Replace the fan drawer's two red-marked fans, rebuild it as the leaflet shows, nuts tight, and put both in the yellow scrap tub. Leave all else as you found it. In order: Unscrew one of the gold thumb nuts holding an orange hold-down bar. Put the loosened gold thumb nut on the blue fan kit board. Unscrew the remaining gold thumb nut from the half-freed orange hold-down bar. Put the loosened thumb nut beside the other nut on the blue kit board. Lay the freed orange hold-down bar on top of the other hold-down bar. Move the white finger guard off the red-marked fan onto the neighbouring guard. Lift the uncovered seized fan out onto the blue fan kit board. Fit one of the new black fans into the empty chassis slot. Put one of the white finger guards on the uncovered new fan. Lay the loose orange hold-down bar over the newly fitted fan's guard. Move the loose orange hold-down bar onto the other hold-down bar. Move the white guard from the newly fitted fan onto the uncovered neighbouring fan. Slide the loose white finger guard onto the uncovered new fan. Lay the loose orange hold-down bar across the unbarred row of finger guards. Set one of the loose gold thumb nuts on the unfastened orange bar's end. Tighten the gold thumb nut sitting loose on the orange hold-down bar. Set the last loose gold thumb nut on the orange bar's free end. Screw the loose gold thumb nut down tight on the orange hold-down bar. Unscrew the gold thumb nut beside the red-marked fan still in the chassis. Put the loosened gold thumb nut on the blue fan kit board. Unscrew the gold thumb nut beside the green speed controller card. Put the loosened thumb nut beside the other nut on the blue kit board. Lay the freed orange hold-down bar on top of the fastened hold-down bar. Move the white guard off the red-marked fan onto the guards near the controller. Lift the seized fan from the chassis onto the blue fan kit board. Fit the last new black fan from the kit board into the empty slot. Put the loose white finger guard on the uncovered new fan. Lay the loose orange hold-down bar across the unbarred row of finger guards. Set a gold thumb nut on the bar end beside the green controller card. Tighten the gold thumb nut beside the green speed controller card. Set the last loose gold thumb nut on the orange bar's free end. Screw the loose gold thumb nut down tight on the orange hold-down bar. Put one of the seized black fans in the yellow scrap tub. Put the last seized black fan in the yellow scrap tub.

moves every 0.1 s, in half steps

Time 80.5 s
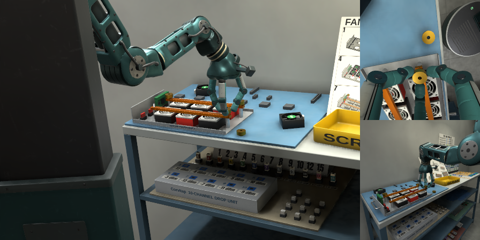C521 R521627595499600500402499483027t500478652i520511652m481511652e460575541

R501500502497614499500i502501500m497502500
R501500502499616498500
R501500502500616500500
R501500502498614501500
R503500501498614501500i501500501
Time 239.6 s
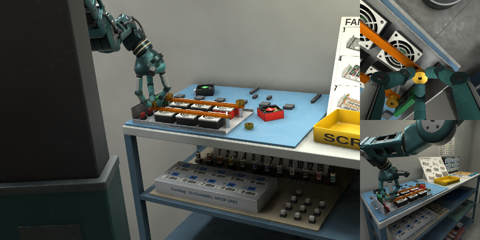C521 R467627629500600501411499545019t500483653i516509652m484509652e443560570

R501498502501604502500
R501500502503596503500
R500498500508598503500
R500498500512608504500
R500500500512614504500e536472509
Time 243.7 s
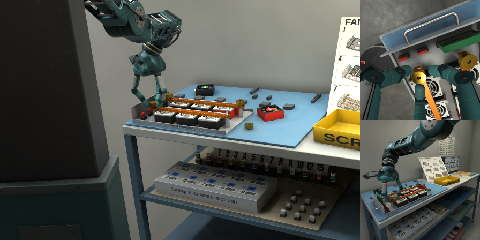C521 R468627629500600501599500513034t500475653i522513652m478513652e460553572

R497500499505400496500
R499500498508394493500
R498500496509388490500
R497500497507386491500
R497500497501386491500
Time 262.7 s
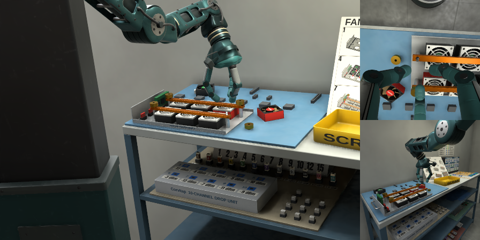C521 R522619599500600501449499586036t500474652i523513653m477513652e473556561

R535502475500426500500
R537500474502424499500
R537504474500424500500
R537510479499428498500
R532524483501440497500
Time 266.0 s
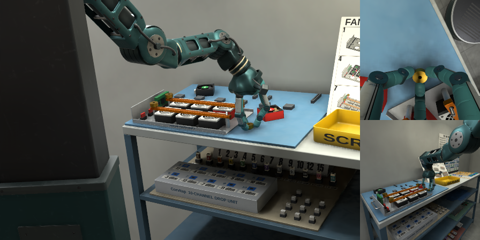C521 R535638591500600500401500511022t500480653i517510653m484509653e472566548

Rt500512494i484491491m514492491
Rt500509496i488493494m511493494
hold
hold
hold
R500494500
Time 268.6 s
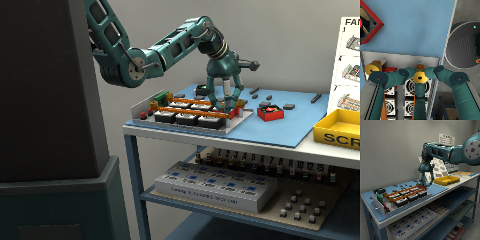C521 R521625595500600500416500446020t500481652i515509652m485509652e460575538

R500510500499500498500
R500506500
hold
hold
R500502500500546500500
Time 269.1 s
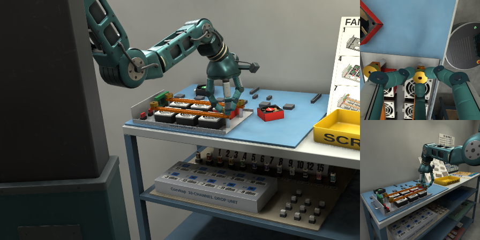C521 R521627595500600500414500448020t500481652i515509652m484509652e460575538

R499502498501594502500
R498500501500616500500t500511495i486491492m514492492
R498500501498616501500t500513494i484490491m516491491
R498500501500616500500i484490491
R498500501500616500500i484490491
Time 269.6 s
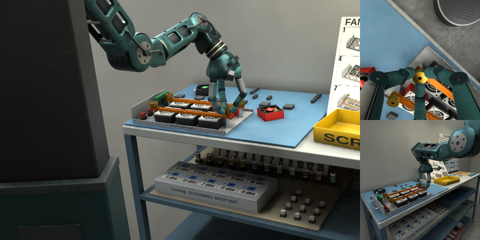C521 R521627595500600501411500546019t500482652i515509652m484509652e464569549

R499500503500616500500i484490491
R501500502498616501500
R501500502500616500500
R501500502500616500500
R501500502504616498500
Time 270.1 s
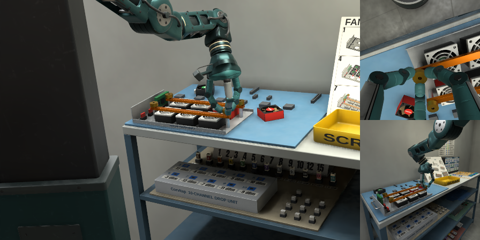C521 R521627595501600500496500600019t500481652i515509652m484509652e477551563

R500500500507616497500
R500500500510616498500
R500500500508618499500
R501500502505618502500
R503500501502616506500
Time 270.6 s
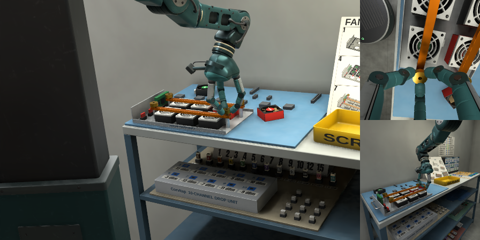C521 R521627595504600503585495553019t500482652i515509652m484509652e489541562

R503500501500616506500
R503500501499616507500
R503500501500612504500
R502500499501608502500
R502500499500608500500
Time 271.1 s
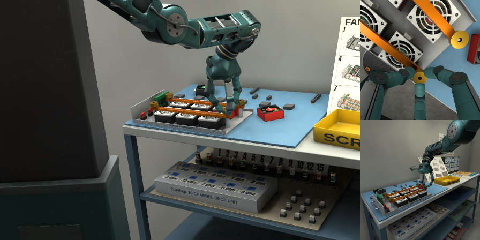C521 R521627595500600500590499456019t500482652i515509652m484509652e486555550

R502502499500612500500
R499502498502616499500
R499500498502618499500
R499500498500616500500
R499502498499616498500
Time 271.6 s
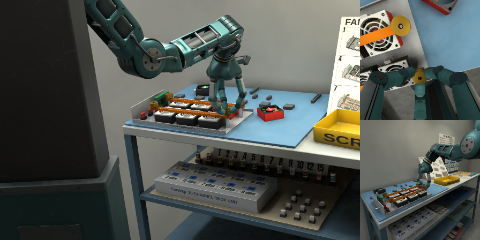C521 R521627595500600500507500400019t500482652i515509652m484509652e471571538

R497502499499616498500
R497500499500612500500
R498500501502578499500
hold
R500500500499508498500
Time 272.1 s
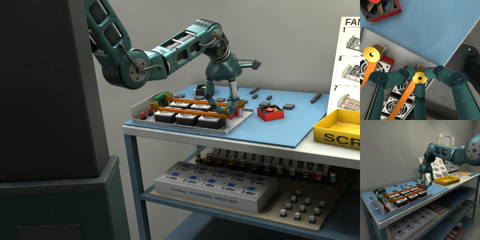C521 R521627595500600501444501417019t500482652i515509652m484509652e462576536

hold
hold
R500500500498496501500t500510496i487492493m514492493
Rt500504498i494496497m506497497
R500500500501494502500t500499500i501500500m499500500
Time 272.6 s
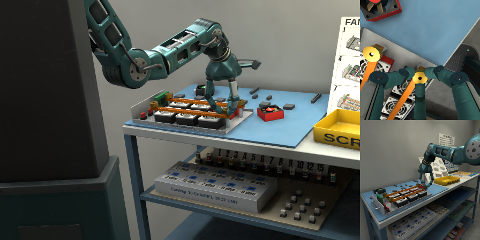C521 R521627595500600500445500417020t500481652i516509652m484509652e462575536

R500500500500484500500t500499500
R500502500500448500500t500498500i501501500m499501500
R500502500498410501500t500498500i501501500m498501500
R502500499500390500500t500496500i503502500m497502500
R503498501501384502500t500497500
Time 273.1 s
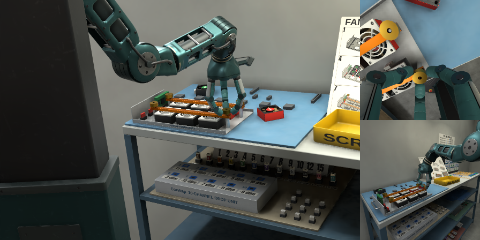C521 R521627595501600499508499400028t500477652i519511653m481511652e468573537

R503500501501384502500t500499500
R501500502500384500500t500499500i502501500m499501500
R500500500500384500500
R500498500501386502500
R501498502501390502500
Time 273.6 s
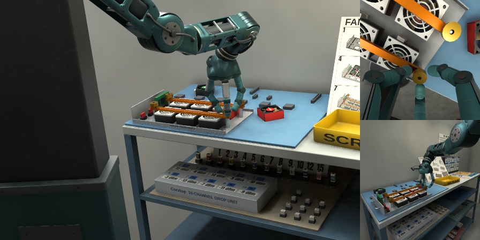C521 R521627595501600500585499448032t500476652i521512653m479512652e483559547

R501500502500394500500
R498500501501392497500m499500500
R496498500501386493500
R496498500503386492500
R496500500501386493500
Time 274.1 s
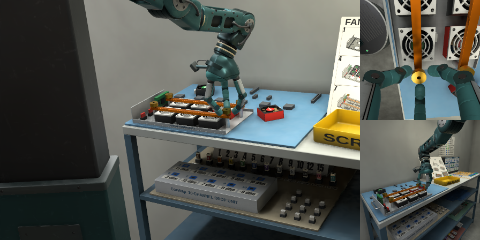C521 R521627595504600504585494552032t500476652i521512653m479512652e489543560

R497500499497386497500
R497500499493386499500
R501498502492384501500
R498504501491386504500
R500500500493386503500
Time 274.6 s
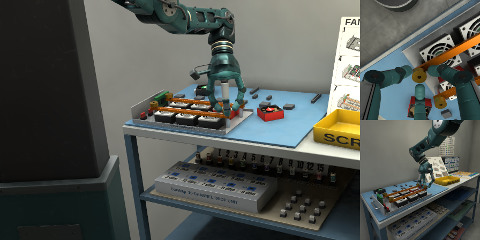C521 R521627595500600501498499600032t500476652i521512653m479512652e481546565

R497500499496390500500
R497500497499388498500
R499500498500388500500
R498502496500386500500
R500500500500386500500
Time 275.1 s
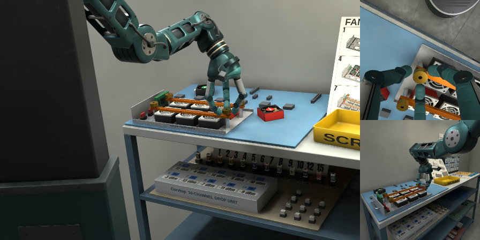C521 R521627595500600500414500550032t500476652i521512653m479512652e467566553

R499502498500384500500
R500500500500384500500
R499500498500384500500
R499500498502386499500
R502500499502420499500
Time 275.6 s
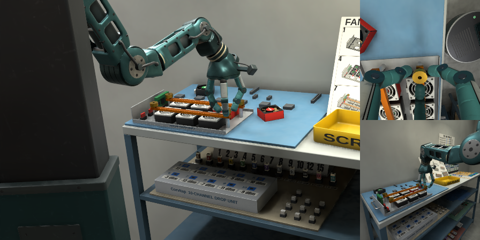C521 R520627595500600499408499460032t500476652i521512653m479512652e460575539

R504500498501464497500
R502500499
hold
hold
hold
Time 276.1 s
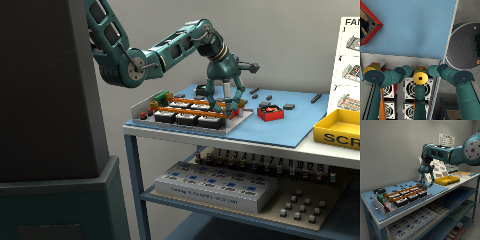C521 R521627595501600500416501446032t500476652i521512653m479512652e460575538

R499500498501502502500t500504500i496498500m503498500
R497500499t500505500i495497500m504497500
R498500501499504503500
R498500501499506503500t500505500i495497500m505497500
R500500500500508500500t500500501i495497500m505497500
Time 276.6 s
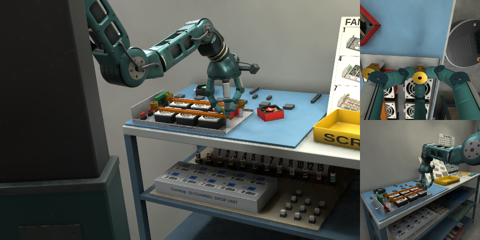C521 R521627595499600500414499449022t500481653i517510653m483510653e460575538

R500500500500516500500t500501500i498499500m501499500
R498500501500552500500t500505497i493496496m507496496
R500502500498592501500t500511495i487493492m512493493
R501502502498614501500t500515493i483490490m516490490
R501500502497622499500i485491491
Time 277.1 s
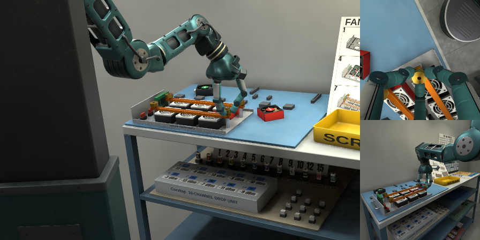C521 R520627595498600500401498515019t500481652i515508652m484509652e462572544

R501500502499624498500
R500498500499624498500t500513494m514491492
R500498500498624501500m514491492
R502498499498622501500
R502498499500608500500
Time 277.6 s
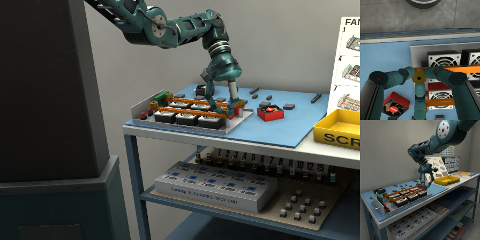C521 R521627595499600500459499591019t500481652i515508652m485509652e473557560

R499498498500592500500
R499498498502582499500
R499498498506594498500
R499498498507610497500i486491492m514490492
R499498498506620500500i486491492m514490492e542462487
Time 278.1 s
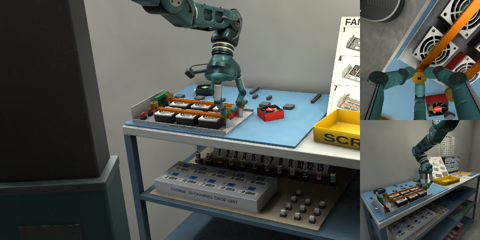C521 R521627595503600504554495584019t500481652i515508652m484509652e486541565

R499498498503624503500i486490492m514490492
R499498498500622506500i486490492m514490492
R500500500497618508500t500513494i486490492m514490492e518518465
R500500500497604508500i486490491m514490492
R498498501500584504500i486490491m514490492
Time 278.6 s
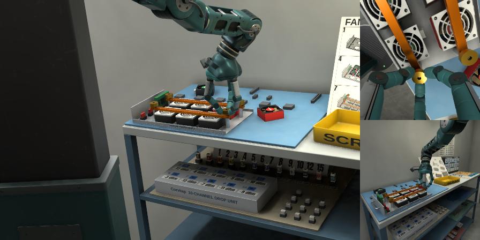C521 R521627595500600500600500505019t500481652i515508652m484509652e491543557

R497498499501572502500i486490492m514490492
R498500501500574500500i486490492m514490492
R498500501500592500500i486490492m514490492
R498500501499612498500i486490492m514489492
R497498499500622500500i486490492m514489492
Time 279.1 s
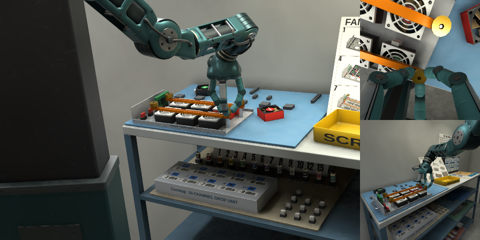C521 R521627594500600499566500424019t500481652i515508652m484509652e481562545

R498500501500624500500i486490492m513489492
R498500501500624500500i486489491m513489492
R498500501499622498500i486489491m513489492
R498500501499618498500t500514493i486489491m513489492
R499498503499610498500i486489491m513489492
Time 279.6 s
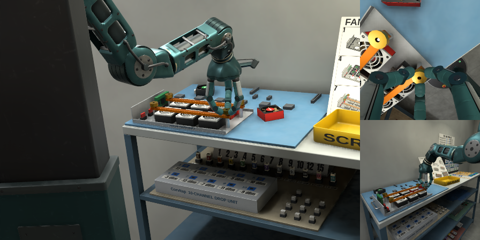C521 R521627594498600500464500407019t500481652i515508652m485509652e465574536

R499498503499572498500i486489491m513489492
R501498502498530496500i486489491m513489492
R501498502i486489491m513489492
R501498502499500498500i486489491m513489492
Ri486489491m513489492
Rt500511495i489491493m510491494
R501498502499498498500t500504498i496496498m504496498
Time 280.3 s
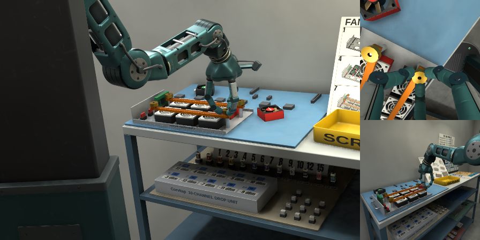C521 R521627595499600500444500417019t500481652i515509652m485509652e462575536

R501498502499496498500t500499500i501500500m499500500
R501498502500492500500t500499500
R501500502500486500500t500498500i501501500m499501500
R500500500498452501500t500498500i501501500m498501500
R500500500498412501500t500496500i503502499m496502500
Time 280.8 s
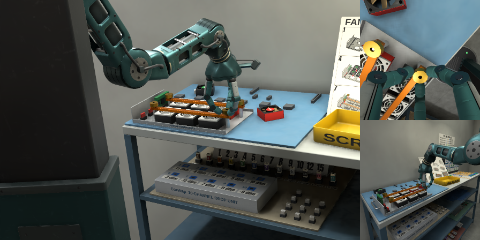C521 R520627595499600500458500409025t500479652i518510653m483510652e463575536

R502500499500390500500t500498500
R503500501503386501500
R503500501503386501500t500499500i502501500
R503500501502384499500
R500500500502384499500
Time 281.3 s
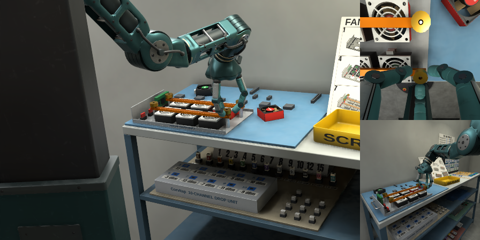C521 R521627595500600500555500417032t500476652i521512652m479512652e477566542

R500500500501386502500m499500500
R501498502501394502500
R501498502500402500500
R498500501501404497500
R497500499502396495500
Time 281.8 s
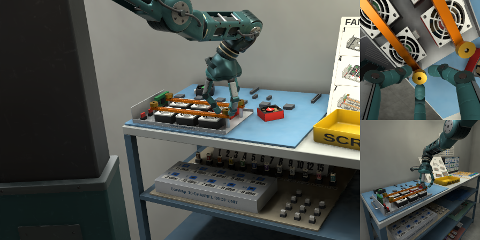C521 R521627595501600500600499496032t500476652i521512652m479512652e490548555

R496500500503388492500
R496498500503384492500
R496500500500386496500
R497500499495386498500
R501500502494384500500
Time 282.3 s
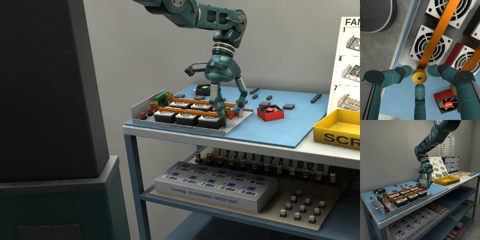C521 R521627595503600504555495583033t500476652i521512652m479512652e487541564

R500502500491384504500
R500500500493388503500
R497500499496392500500
R497500497499394498500
R497500497500390500500
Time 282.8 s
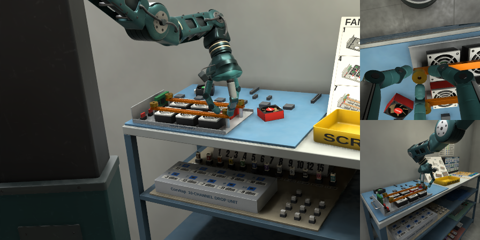C521 R521627595499600500459499591033t500476652i521512652m479512652e473557560

R499500498500386500500
R499500498500386500500
R500500500502386499500
R500500500502384499500
R499500498502386499500
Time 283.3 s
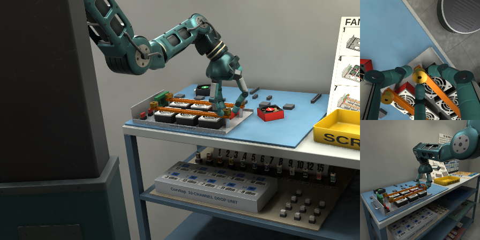C521 R520627595499600500402499521033t500476652i521512652m479512652e462572545

R499500498502386499500
R501500497502400499500
R504500498501440497500
hold
hold
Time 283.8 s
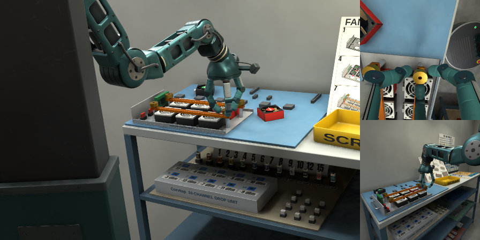C521 R521627595500600500416500446033t500476652i521512652m479512652e460575538

R498500501
hold
hold
hold
R498500501
hold
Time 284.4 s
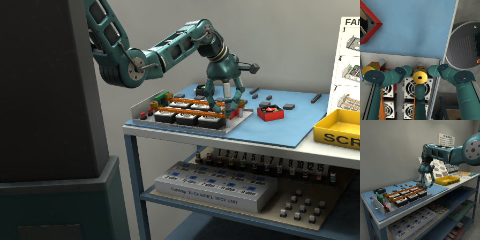C521 R520627595500600500416500446033t500476652i521512652m479512652e460575538

hold
hold
R501500497499502503500t500504500i497498500m503498500
Rt500505500i496498500m504497500
R502500499500504500500i496498500
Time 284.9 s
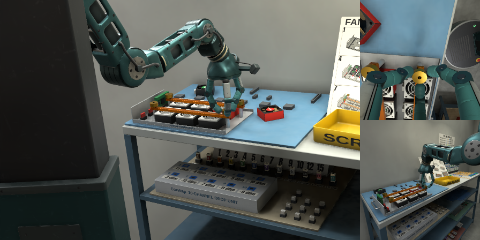C521 R521627595499600500415499447026t500479652i519511652m481511653e461575538

R501500502500506500500i496498500m505497500
R500500500500508500500t500499500i496498500m504497500
R500500500500516500500i499500500m505497500
R500500500500552500500t500503499i496498498m504498498
R500500500498592501500t500509497i490494495m510494495
